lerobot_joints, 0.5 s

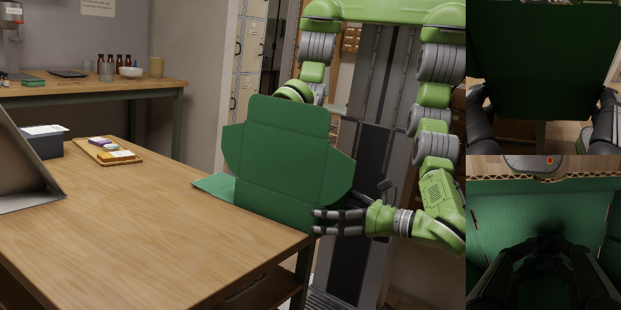R joints -26 20 52 38 58 -141 -12, 555 48 882, -1 7 -100, -6 100 7, 0, tips 19 -3 145, 18 7 146, -18 4 146, -18 -5 145. L joints 25 5 59 16 131 -139 40, 534 155 901, 8 -99 -15, -100 -8 0, 126, tips 17 82 140, 18 -82 140, -18 -81 141, -18 82 140. Torso joints 651. Base. Camera 1355 527 1277, -74 -61 -30, -65 75 9
{"right_j1.pos": -25.6, "right_j2.pos": 19.7, "right_j3.pos": 52.4, "right_j4.pos": 38.5, "right_j5.pos": 58.3, "right_j6.pos": -140.6, "right_j7.pos": -11.9, "right_grip.pos": 0, "right_thumb_x.pos": 18.7, "right_thumb_y.pos": -2.9, "right_thumb_z.pos": 145.4, "right_index_x.pos": 18.4, "right_index_y.pos": 6.8, "right_index_z.pos": 146.2, "right_middle_x.pos": -18.4, "right_middle_y.pos": 4.4, "right_middle_z.pos": 145.6, "right_ring_x.pos": -18.4, "right_ring_y.pos": -5.5, "right_ring_z.pos": 145.3, "left_j1.pos": 25.2, "left_j2.pos": 5.0, "left_j3.pos": 58.9, "left_j4.pos": 16.5, "left_j5.pos": 130.6, "left_j6.pos": -139.1, "left_j7.pos": 39.8, "left_grip.pos": 100, "left_thumb_x.pos": 17.4, "left_thumb_y.pos": 81.7, "left_thumb_z.pos": 140.0, "left_index_x.pos": 18.4, "left_index_y.pos": -82.3, "left_index_z.pos": 139.5, "left_middle_x.pos": -18.4, "left_middle_y.pos": -81.3, "left_middle_z.pos": 140.7, "left_ring_x.pos": -18.4, "left_ring_y.pos": 81.8, "left_ring_z.pos": 140.5, "t1.pos": 650.9, "forward.pos": 0.0, "left.pos": 0.0, "turn_left.pos": 0.0}

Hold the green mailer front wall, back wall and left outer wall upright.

{"right_j1.pos": -20.4, "right_j2.pos": 13.5, "right_j3.pos": 70.5, "right_j4.pos": 32.7, "right_j5.pos": 70.8, "right_j6.pos": -152.3, "right_j7.pos": -6.8, "right_grip.pos": 8, "right_thumb_x.pos": 18.7, "right_thumb_y.pos": -12.6, "right_thumb_z.pos": 147.1, "right_index_x.pos": 18.4, "right_index_y.pos": 12.9, "right_index_z.pos": 146.9, "right_middle_x.pos": -18.4, "right_middle_y.pos": 12.8, "right_middle_z.pos": 147.2, "right_ring_x.pos": -18.4, "right_ring_y.pos": -13.0, "right_ring_z.pos": 147.0, "left_j1.pos": 25.3, "left_j2.pos": 4.8, "left_j3.pos": 58.9, "left_j4.pos": 16.6, "left_j5.pos": 130.5, "left_j6.pos": -139.1, "left_j7.pos": 39.8, "left_grip.pos": 100, "left_thumb_x.pos": 17.5, "left_thumb_y.pos": 73.4, "left_thumb_z.pos": 144.2, "left_index_x.pos": 19.4, "left_index_y.pos": -69.0, "left_index_z.pos": 145.3, "left_middle_x.pos": -17.4, "left_middle_y.pos": -51.3, "left_middle_z.pos": 149.7, "left_ring_x.pos": -17.4, "left_ring_y.pos": 47.7, "left_ring_z.pos": 149.6, "t1.pos": 651.5, "forward.pos": -0.1, "left.pos": 0.0, "turn_left.pos": 0.0}
